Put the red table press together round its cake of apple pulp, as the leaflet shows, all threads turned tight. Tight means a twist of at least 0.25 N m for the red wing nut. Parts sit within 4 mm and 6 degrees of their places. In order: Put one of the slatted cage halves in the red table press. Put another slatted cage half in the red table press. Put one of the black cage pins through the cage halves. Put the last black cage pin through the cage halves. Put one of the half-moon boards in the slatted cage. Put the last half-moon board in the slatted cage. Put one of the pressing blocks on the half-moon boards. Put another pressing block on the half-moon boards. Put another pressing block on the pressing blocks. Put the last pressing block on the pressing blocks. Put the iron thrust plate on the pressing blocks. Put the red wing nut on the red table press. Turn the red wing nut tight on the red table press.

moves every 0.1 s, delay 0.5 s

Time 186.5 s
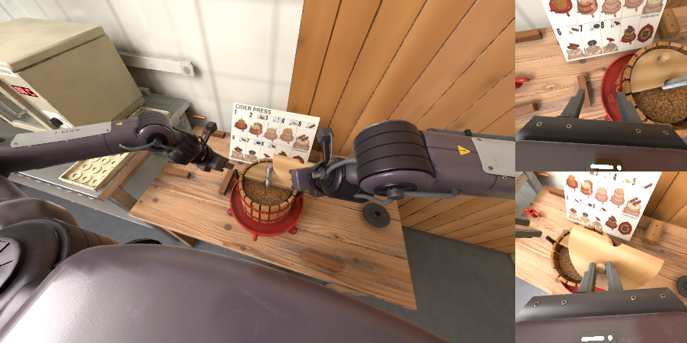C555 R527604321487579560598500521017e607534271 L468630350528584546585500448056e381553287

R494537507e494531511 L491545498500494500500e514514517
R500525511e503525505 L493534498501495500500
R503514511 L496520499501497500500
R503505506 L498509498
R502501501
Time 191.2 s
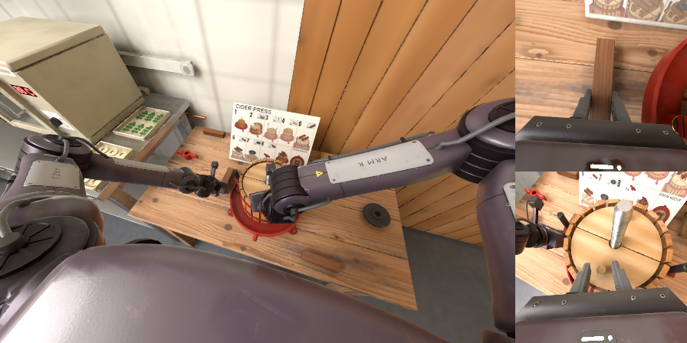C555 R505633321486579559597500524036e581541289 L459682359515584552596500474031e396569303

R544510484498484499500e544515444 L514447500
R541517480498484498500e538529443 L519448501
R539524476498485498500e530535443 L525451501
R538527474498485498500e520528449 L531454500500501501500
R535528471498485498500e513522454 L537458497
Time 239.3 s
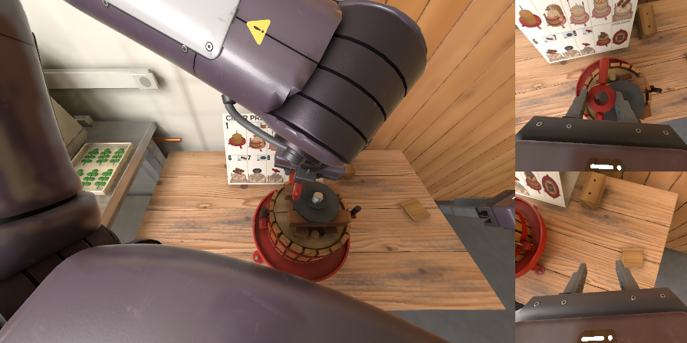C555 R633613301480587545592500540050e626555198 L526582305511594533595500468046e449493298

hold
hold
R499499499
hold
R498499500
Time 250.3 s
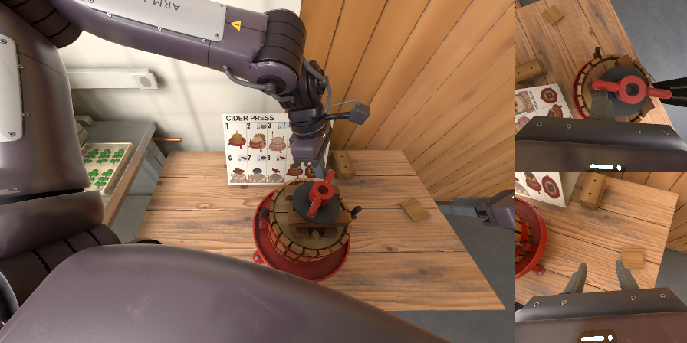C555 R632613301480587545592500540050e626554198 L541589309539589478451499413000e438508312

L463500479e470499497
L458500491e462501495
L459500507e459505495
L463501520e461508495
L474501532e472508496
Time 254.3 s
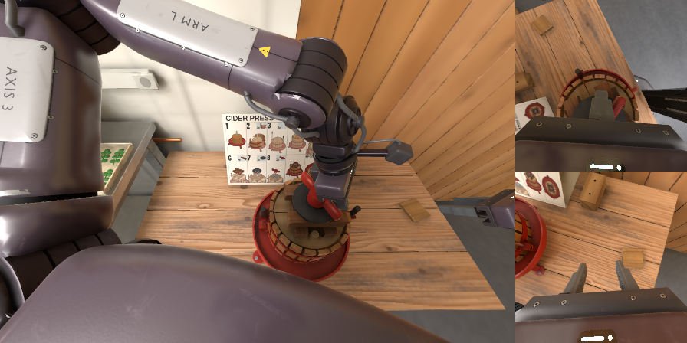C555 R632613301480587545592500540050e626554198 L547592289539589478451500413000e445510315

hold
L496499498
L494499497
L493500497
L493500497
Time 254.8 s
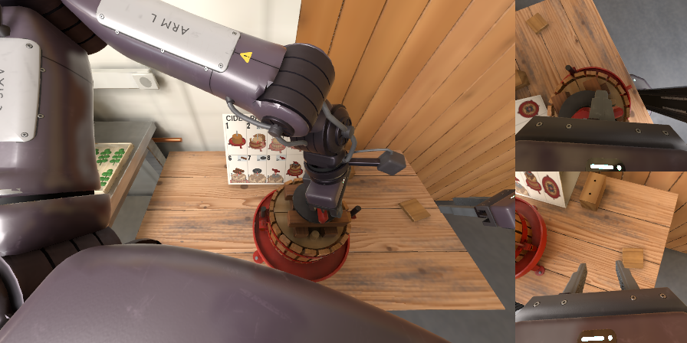C555 R632613302480587545592500540050e626554198 L543592286539589478451500413000e442510314

L493500497
L493500497
L493500498
L493499498
L493499498
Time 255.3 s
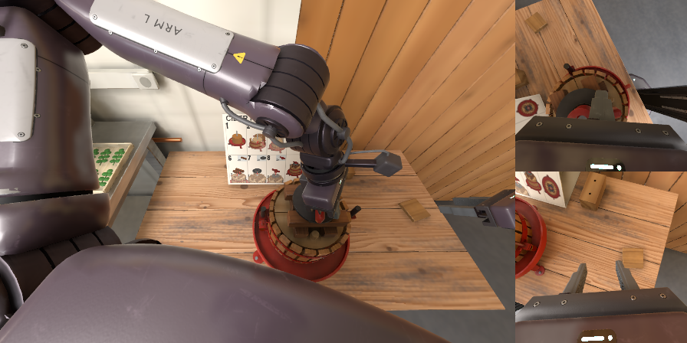C555 R632613301480587545592500540050e626554198 L541592285539589478451500413000e441510314

L493500498
L493500499
L493500500
L492500500
L492500500
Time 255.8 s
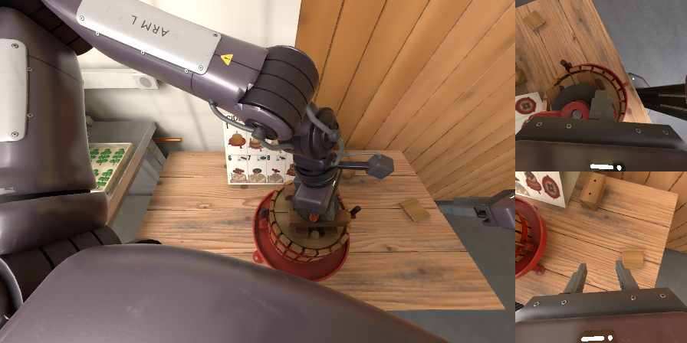C555 R632613301480587545592500540050e626554198 L538592284539589478451500413000e438511314

L491500500
L491500500
L491500501
L490501502
L498500500500500500500
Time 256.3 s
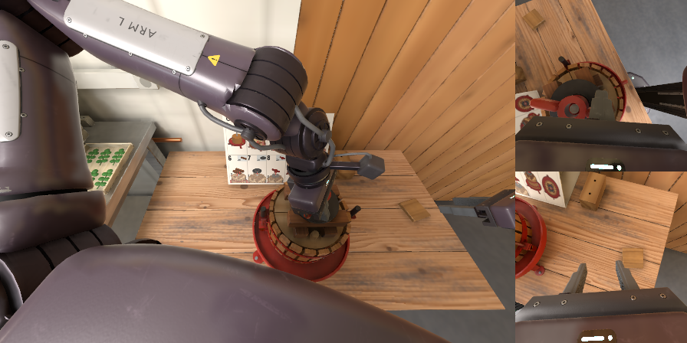C555 R632613302480587545592500540050e626554198 L535592284540589478451500413000e435511314

hold
hold
hold
hold
hold
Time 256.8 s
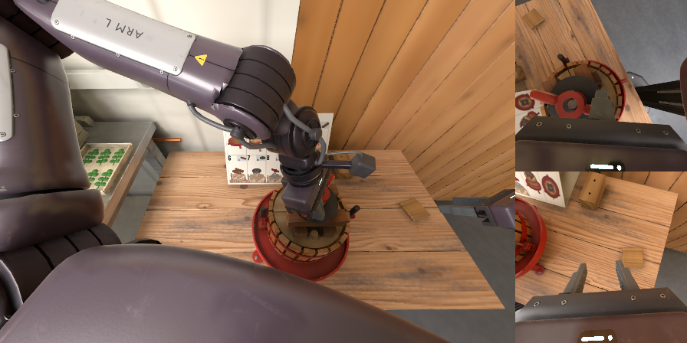C555 R632613302480587545592500540050e626554199 L533592285540589478451500413000e431512314

L495501501
L491501501
hold
L491501502
hold
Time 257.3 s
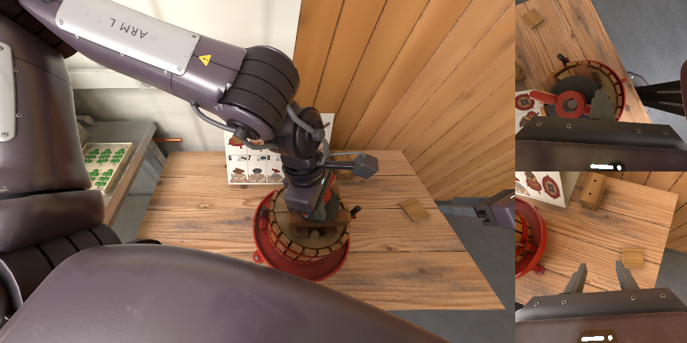C555 R632613302480587545592500540050e626554199 L534592284540589478451500413000e432512314

hold
hold
L499500501500498502500
L504496501
L505481500500499501500
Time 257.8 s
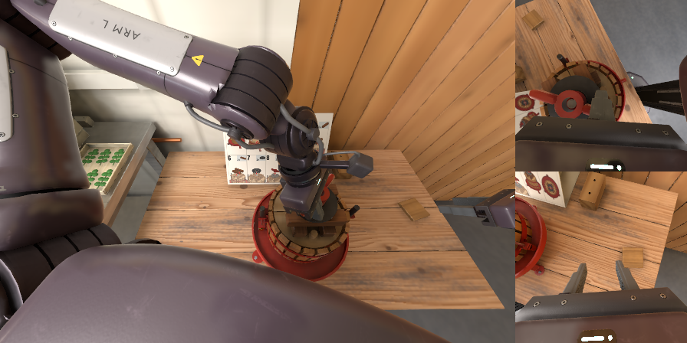C555 R632613302480587545592500540050e625554199 L532591285540589478451501413000e430512314

L501466499500500501540
L486464500500500500540
L471471502500500500540
L457482504500500500540e455503484
L449491506500500500540
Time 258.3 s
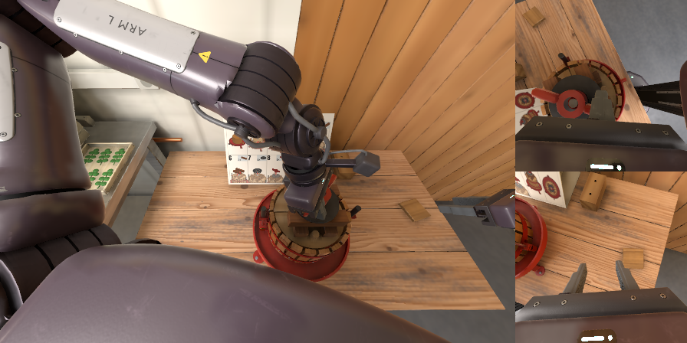C555 R632613302480587545592500540050e627554199 L534590285539589478452499412000e433511314

L448494506500500500538
L453495505
L465497503
L478498501
L490499500
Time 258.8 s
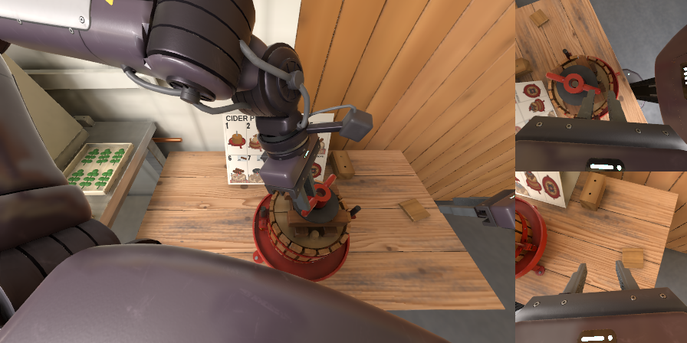C555 R632613302480587545592500540050e626555198 L520575286539590478452500412029e418509307

L496500500
hold
hold
hold
hold
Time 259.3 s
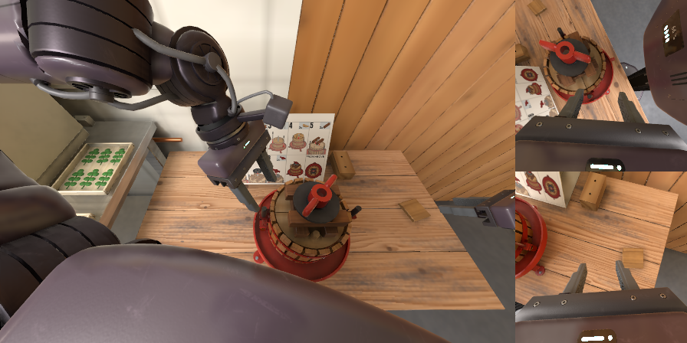C555 R633613302480587545592500540050e627554199 L502573289539589479453500412060e397518297

hold
hold
hold
hold
hold
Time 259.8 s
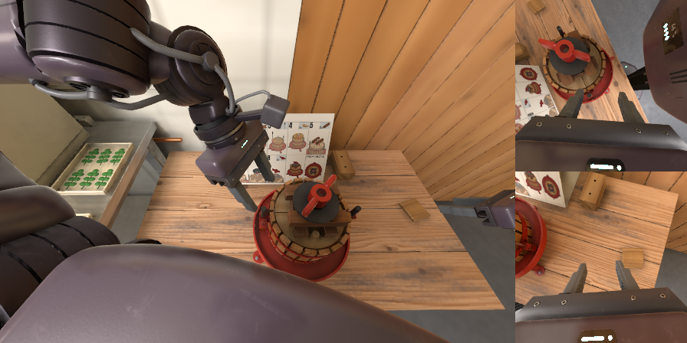C555 R633613302480587545592500540050e627554199 L502573289539590478452499412060e397519297

hold
hold
hold
hold
hold
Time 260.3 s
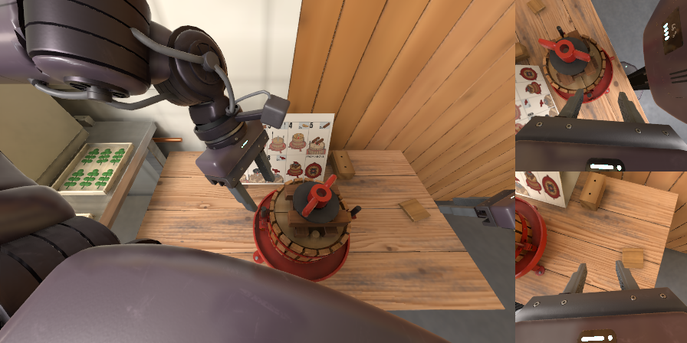C555 R633613302480587545592500540050e627554199 L502573289539590478452499412060e397519297

done
